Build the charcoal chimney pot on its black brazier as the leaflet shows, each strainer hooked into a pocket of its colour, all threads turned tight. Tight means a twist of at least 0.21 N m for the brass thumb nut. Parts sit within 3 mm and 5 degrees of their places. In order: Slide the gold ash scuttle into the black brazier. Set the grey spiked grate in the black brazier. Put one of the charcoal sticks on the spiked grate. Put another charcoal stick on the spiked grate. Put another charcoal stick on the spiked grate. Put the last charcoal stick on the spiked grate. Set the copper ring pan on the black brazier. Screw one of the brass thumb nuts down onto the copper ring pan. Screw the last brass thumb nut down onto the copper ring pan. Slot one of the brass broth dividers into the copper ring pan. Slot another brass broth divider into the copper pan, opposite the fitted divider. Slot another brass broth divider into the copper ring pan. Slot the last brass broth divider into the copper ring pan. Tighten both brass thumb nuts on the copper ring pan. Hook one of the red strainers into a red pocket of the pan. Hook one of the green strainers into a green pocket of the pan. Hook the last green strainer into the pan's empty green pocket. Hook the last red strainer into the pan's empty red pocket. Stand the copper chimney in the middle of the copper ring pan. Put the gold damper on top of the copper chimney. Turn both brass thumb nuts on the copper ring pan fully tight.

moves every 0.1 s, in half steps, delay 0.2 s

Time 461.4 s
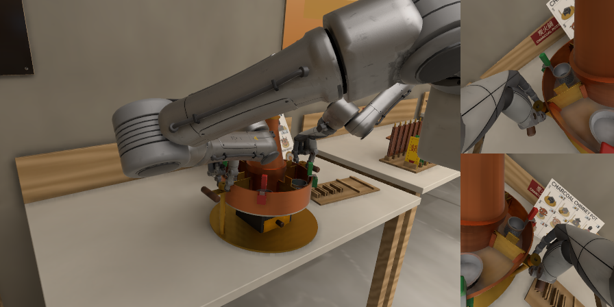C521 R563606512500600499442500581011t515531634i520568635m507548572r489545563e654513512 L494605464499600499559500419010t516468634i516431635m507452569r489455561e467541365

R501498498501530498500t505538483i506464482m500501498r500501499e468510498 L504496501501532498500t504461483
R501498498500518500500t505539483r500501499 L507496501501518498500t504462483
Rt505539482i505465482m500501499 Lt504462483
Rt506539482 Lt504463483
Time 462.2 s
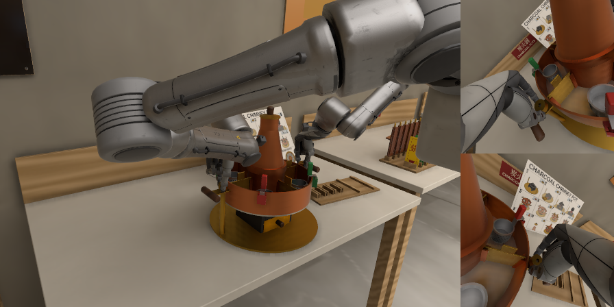C521 R562606512500600499469501595011t515531634i518567635m507549568r489546560e648517511 L493606463499600500530500405009t516467634i516432635m507451567r489453560e464534361

R506498499t506539482 Lt504463483
Rt506539482 Lt504463483
Rt506539482 Lt504463483
Rt506539482 Lt504463483
Rt506539482 Lt504463483
Rt506539483i505465483 Lt504463483
Rt506539483 L503498500500500500500t504463483
Rt506539482 Lt504463483
Rt506539482 Lt503463483
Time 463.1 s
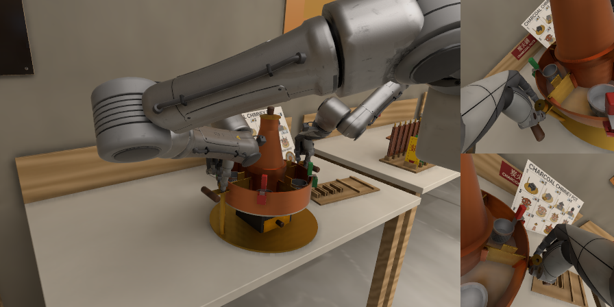C521 R562606511500600499469501595011t515531634i518567635m507549568r489546560e648517511 L493606463499600500530500405009t516467634i516432635m507451567r489453560e464534361

Rt507539482 Lt503463483
Lt503463483
L503498500500500500500t503463483
Lt503463483
Lt503463483
Lt503463483
Rt504525491i502478491 Lt501476492i504524491
Rt501504499i500496499 Lt500496499i501504499
Rt500499500i500501500 Lt500501500i500499500
hold
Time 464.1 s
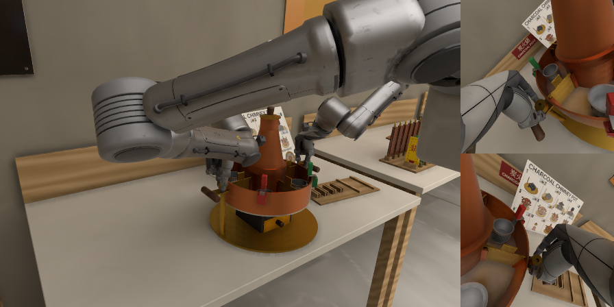C521 R562606511499600499470500595011t515531634i518568635m507549568r489546560e648517511 L493606463500600500531500405008t516467634i516433635m507451567r489453560e464534361

Rt500499500 Lt500500499
R503498500i500500499 Li500500499
Rt499497500i500503500 Lt499503500i500497500
Rt499493500i499507500m500499505r500498504 Lt499507500i500492500m500501505r500502504
Rt499495500i498508501m500499506r500497507 Lt499507500i500492500m499501506r500501505
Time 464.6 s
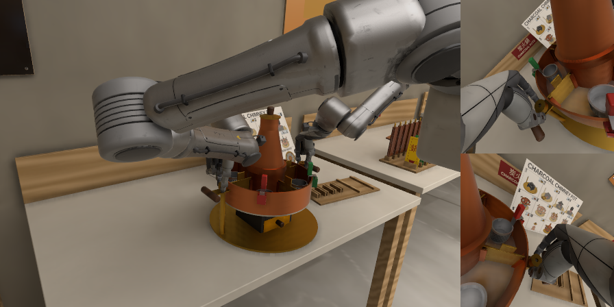C521 R562606512500600499470501596015t515529634i518570635m507549568r489546560e648517511 L493606463500600500531500405013t515470633i516430635m507451567r489453560e464534361

Rt500498500i499504500m500500506r500497507 Lt499504500i500496500m499501506r500501506
Ri499500500m500500507r500499506 Lm499500507r500501506
Rr500500505 Lt500499501m500500506r500501505
Rm500499505 Lm500500505r500502504
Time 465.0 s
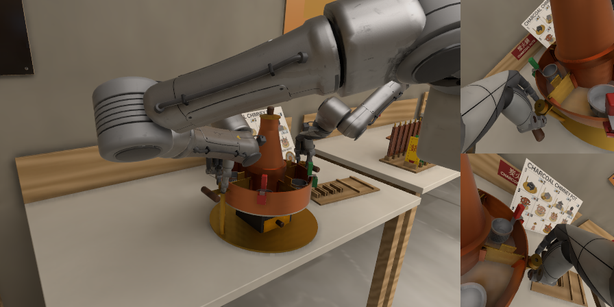C521 R562606512500600499471501596023t514523634i517577636m507548572r489544565e648517511 L493606463500600500530500405022t514476633i516423635m507452572r489454564e464534361

Lr500501503
Lm500500502
hold
hold
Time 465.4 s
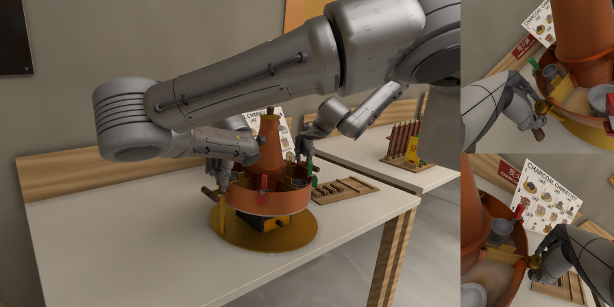C521 R562606512500600499471501596022t514524634i517577635m507547580r489543571e648517511 L493606463500600500531500405021t514475634i516423635m507453580r489456571e464534361

hold
R500498497
hold
R501498498
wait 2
L506496499500496500500
L510496500500488500500
L510496500500480500500
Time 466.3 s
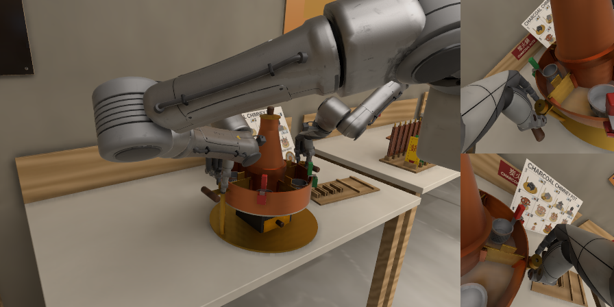C521 R562606512500600499471501596022t514524634i517577635m507547580r489543571e648517511 L493606463500600500531500405021t514475634i516423635m507453580r489456571e463534361

L507498501500472500500
L504498501500466500500
L503498500502464501500
L504498498502464501500
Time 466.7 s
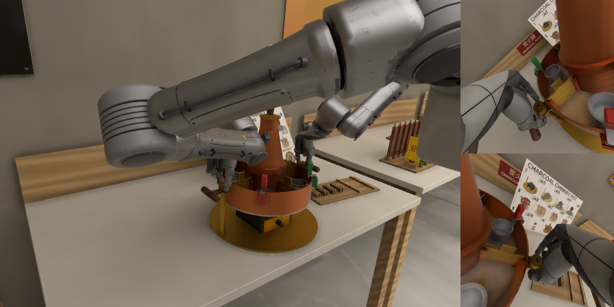C521 R562606512500600499471501596022t514524634i517577635m507547580r489543571e648517511 L494605464500600500543500410021t514475634i516423635m507453580r489456571e465537363

L504498498500466500500e516522525
L506498499500466500500
L503498500499468502500
L503500500499476502500
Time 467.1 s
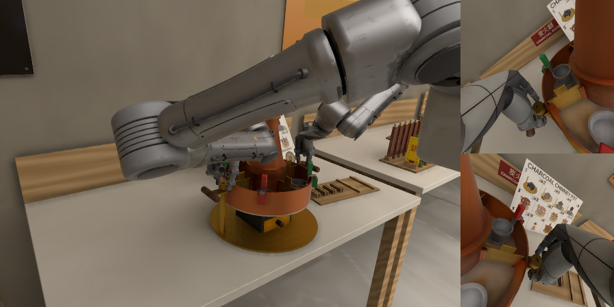C521 R562606512500600499471501596022t514524634i517577635m507547580r489543571e648517511 L495605464501600501565500424021t514475634i516423635m507453580r489456571e468543366

L503498500500482500500
hold
hold
Lt500498500
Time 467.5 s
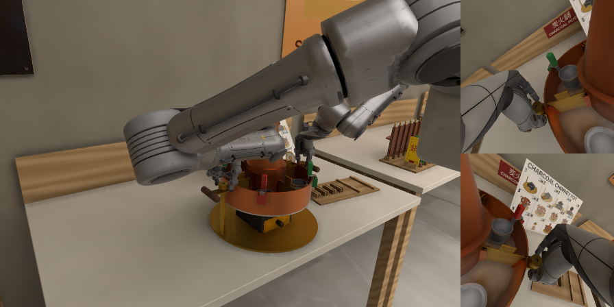C521 R562606512500600499471501596022t514524634i517577635m507547580r489543571e648517511 L495605464500600500578500438021t514475634i516423635m507453580r489456571e471547370

Lt501495500i500503501
Lt501494500i500504501
Lt501495500i500505500
Lt501495500i500507500
Lt501496500i500507500
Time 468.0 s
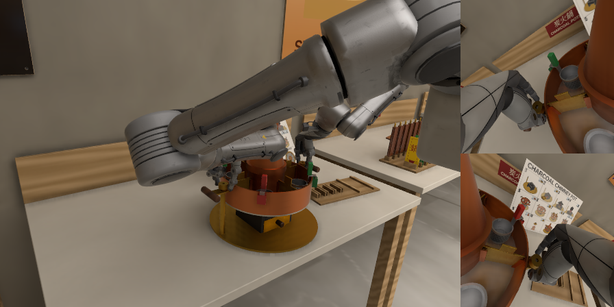C521 R562606512500600499471501596022t514524634i517577635m507547580r489543571e648517511 L495605464500600500579500439016t515471634i516424636m507453580r489456571e472547370

Lt500501500i500506500
Lt501488496i502513496m500500499r500500499
Lt503473490i505526489m500500496r500500497
Lt505460482i507538481
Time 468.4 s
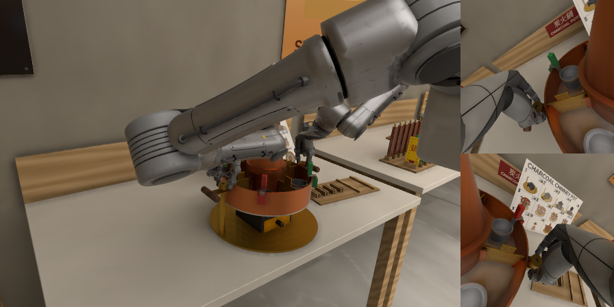C521 R562606512500600499471501596022t514524634i517577635m507547580r489543571e648517511 L495605464500600500579500439012t515469635i516429637m507453580r489456571e472547370

Lt505460482i506537481m500500497r500500497
L498498499499504502500t505461482i505537481m500500497r500500497
L494500495499512502500t505461482m500500497r500500497
L494500495499526502500t505461482m500500497r500500497e484476485
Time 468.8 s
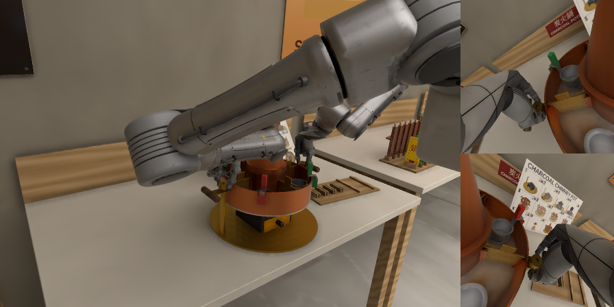C521 R562606512500600499471501596022t514524634i517577635m507547580r489543571e648517511 L495605464500600500579500439009t516467634i518431635m507453576r489456568e472547370

L494500495499540502500t505461482m500500497r500499497e477468477
L492500497500548500500t505461482i507537482m500500497r500499497e475464473
L492500497501550498500t505461482m500500497r500499497e477464472
L494500498501550498500t505461482m500500497r500499497e480464477
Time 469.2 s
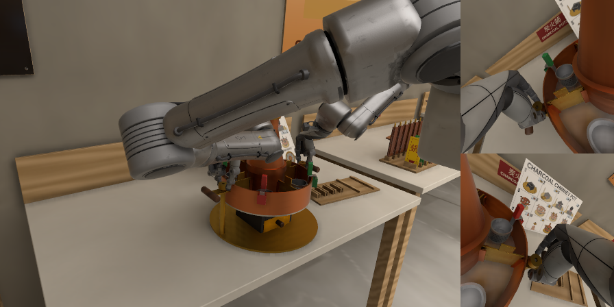C521 R563606512499600499471501596022t514524634i517577635m507547580r489543571e648517511 L495605464499600499567500426009t516467634i516431635m507453573r489456565e469543368

L496500499500546500500t505460482m500499497
L496500499500536500500t505460482r500499499
L503498500501522498500t505460481i507536482r500499499
L506498499501510498500t505460481
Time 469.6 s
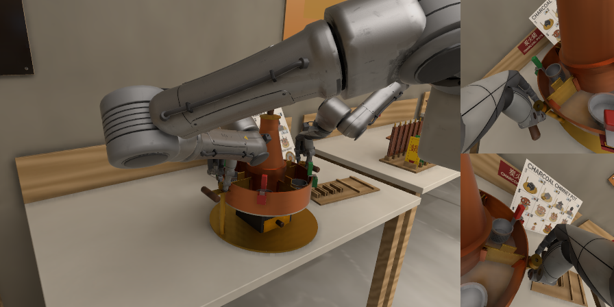C521 R562605511500600499471500596022t514524634i517577635m507547580r489543571e648517511 L494605463499600499539500408009t516467634i516431635m507452569r489455561e465536362

Lt505460481
Lt505461481
L506498502500502500500t505461481
L503498500500500500500t505461481
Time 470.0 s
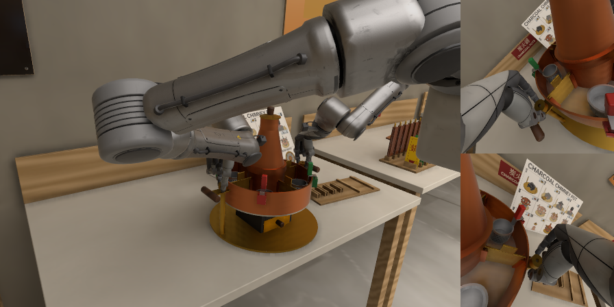C521 R562606511500600499471501596022t514524634i517577635m507547580r489543571e648517511 L493606463499600500530500405009t516467634i516432635m507452568r489454560e464534361

Lt505461481
Lt504461482
Lt504461482
L503498500500500500500t504461481
Lt504461481
